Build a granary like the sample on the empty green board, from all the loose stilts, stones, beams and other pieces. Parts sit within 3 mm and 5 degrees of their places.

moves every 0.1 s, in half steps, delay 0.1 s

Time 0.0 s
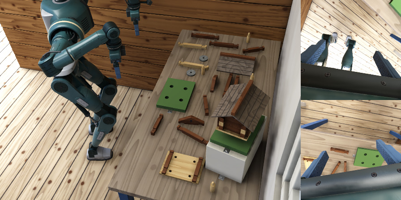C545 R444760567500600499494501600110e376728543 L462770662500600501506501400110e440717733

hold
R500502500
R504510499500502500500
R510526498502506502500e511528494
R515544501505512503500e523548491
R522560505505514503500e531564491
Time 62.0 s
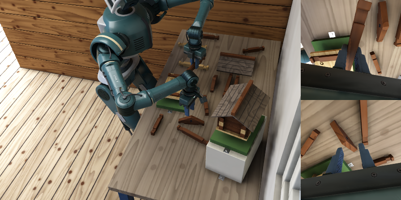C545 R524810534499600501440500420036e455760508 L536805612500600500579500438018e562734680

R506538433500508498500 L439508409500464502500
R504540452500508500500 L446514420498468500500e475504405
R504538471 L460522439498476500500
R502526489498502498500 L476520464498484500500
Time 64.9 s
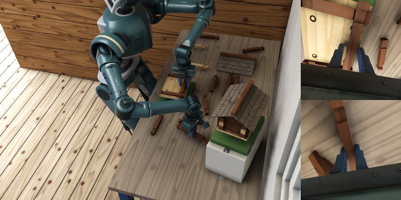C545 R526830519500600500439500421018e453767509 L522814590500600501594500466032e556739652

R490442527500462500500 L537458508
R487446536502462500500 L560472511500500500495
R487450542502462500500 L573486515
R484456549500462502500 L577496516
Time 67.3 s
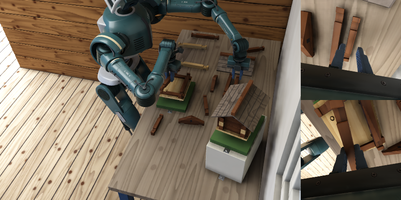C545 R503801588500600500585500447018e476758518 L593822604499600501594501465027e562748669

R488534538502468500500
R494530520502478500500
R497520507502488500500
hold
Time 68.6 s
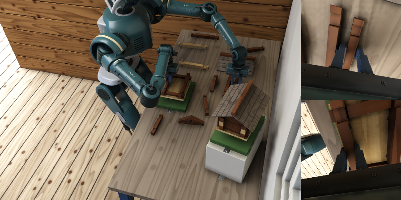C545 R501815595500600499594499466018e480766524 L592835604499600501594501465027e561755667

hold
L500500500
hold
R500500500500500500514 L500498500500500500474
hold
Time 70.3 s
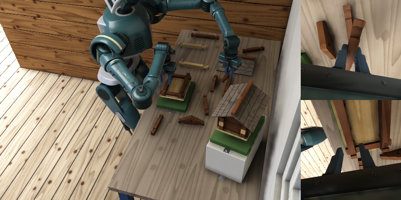C545 R497804583501600499593499464037e472759516 L580816605500600501572501430018e562744675

R476502429500502502500 L428466506500538502500e499472515
R478506429 L425472504500538500500
R479508431500502500500 L423474505500540500500
R479512431 L423478505500540502500
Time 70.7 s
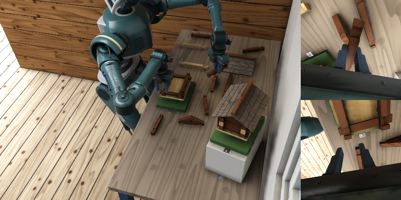C545 R492804568500600500593500463037e454758507 L564809606500600500549500413018e562739679

R479516431500504500500 L423480505500538502500
R479520431 L421484505502538500500
R479524431 L419484505502538500500
R480528435500502500500 L419488505500538502500
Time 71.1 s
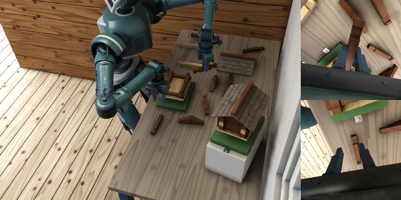C545 R488808554500600500592500461037e435757504 L548804607500600501523501403018e562736679

R480534439 L421490505500540502500
R483542449 L419494505500540502500e498490480
R485546460500502500500 L419496504500540502500e496488472
R492542475 L421502505500538500500
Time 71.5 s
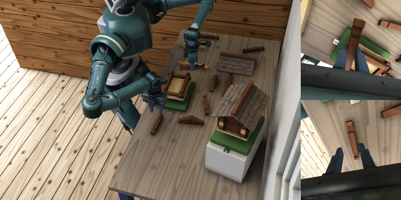C545 R484815542500600500592500461037e420756504 L531802608500600501494501400018e561734676

R497532488 L426508506500536500500
R500518498 L440518505500530502500
R500506500 L462522502500522502500
L482516502500514500500
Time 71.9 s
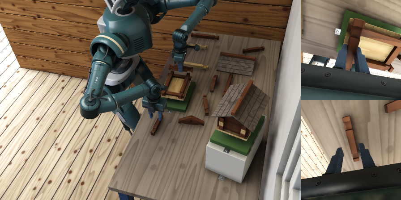C545 R483821540500600500592500460037e418757505 L518805609499600501471501404018e561734669

hold
hold
L500500500
R500502500 L500502500
R502518500 L500512500
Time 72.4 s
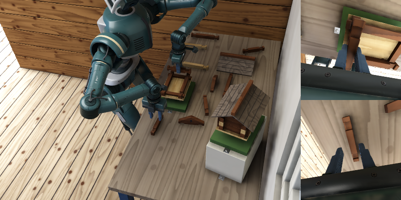C545 R483821540500600500592500460037e418757505 L516806609500600501467501406018e560735667

R502536498e508504500 L502524500498500500500
R502550498498500500500 L502528502
R502554498498502498500 L502528502
R500548500 L500526500
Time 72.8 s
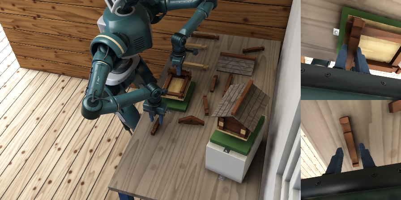C545 R484829539500600499592500460037e419758505 L517811609500600500467500406018e561738667

R500534498 L500522500
R500518498 L500512500
L500504500
hold
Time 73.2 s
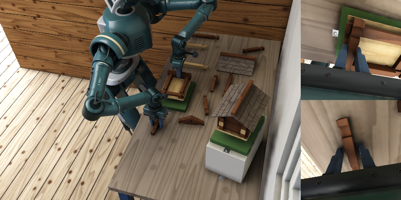C545 R483835539500600499591499459037e420761505 L516814609500600500467500406018e561740667

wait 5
R502500500500500500464 L500504500500500500514
hold
hold
hold
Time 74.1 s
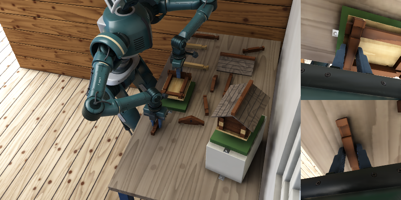C545 R484835539500600499591499459023e420761505 L516814609499600500467500406029e561740667

hold
hold
R500498500 L500498500
R500484500500504500500 L500486500
R500468500500512500500 L500472500
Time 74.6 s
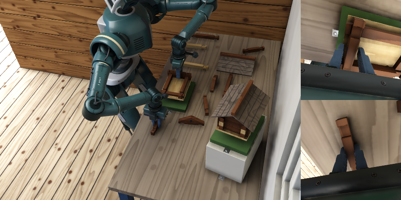C545 R484835539500600499591499459018e420761505 L516814609499600500467500406032e561740667

R500456502500522500500 L503456505
R501450504500532500500 L507450515
R504448507500536500500 L518460535
R505448511500538500500 L530478553500500500505
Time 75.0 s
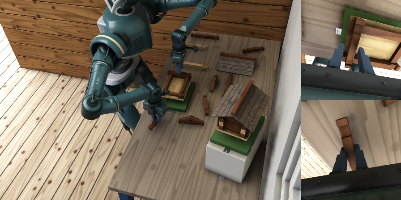C545 R484825539501600499582499443018e419758505 L518805611500600500467500406032e561736670

R509448512500538500500 L537496566500502500500e502494585
R512450516500538502500 L537508568
R515452521500538502500 L537516568
R516454527500538500500e534490495 L539522567502502500500
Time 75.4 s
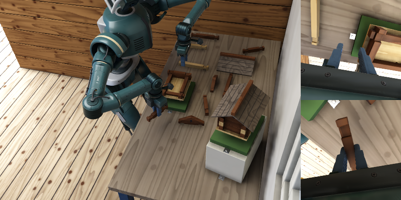C545 R486815542500600499563499423018e421757504 L525805625500600500466500406037e561735686

R519460531500536500500 L537526568
R522466534500538500500 L537528566
R525472538500538500500 L535530564
R526476541500538500500 L536534562500502498500
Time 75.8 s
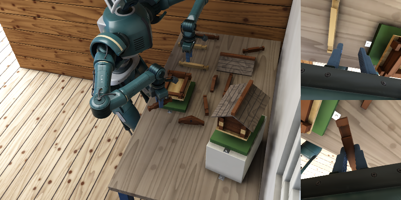C545 R490806549500600499540499408018e430756503 L532810639500600500465500406037e559739705

R528480543500538500500 L531538557
R528486545500538500500 L528542551
R528492545500538500500 L520538535
R528496545500538500500 L510530518
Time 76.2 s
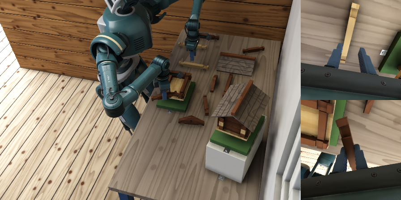C545 R496803558500600499514499401018e443757505 L539818650500600500464500407037e552744720

R528500545500538500500 L504516507502502500500
R528502545500538498500
R529506547500538498500e560504522 L502502500500500500500
R528510543500536500500 Le501492496
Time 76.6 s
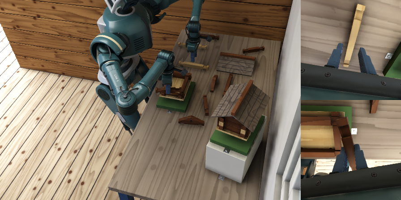C545 R502803568500600499486499401018e456758508 L539821651500600501463501407037e551746722

R524514534500530500500
R515514523500522500500
R506510511500512498500
hold
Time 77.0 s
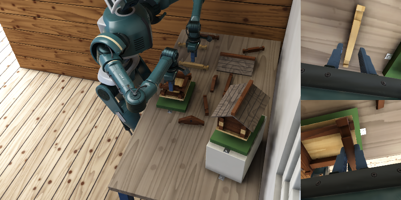C545 R506805574500600499467499405018e466760512 L539821651500600500464500407037e551744722

R500500500
hold
R500500500 L500502500
R498508502502502502500 L498518500
R497518505504504501500 L498538498
